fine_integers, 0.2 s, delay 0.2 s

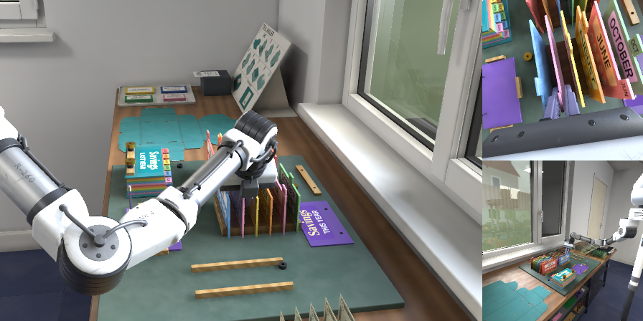R 734 132 91, 0 49 -87, 100 -1 0, 10. Base. Camera 540 -859 627, 17 90 -40, 98 -18 2
73424,13167,9136,-19397,-19244,-5107,974,0,0,0

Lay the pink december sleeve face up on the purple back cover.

73416,13173,9693,-19397,-19247,-5109,0,0,1,0
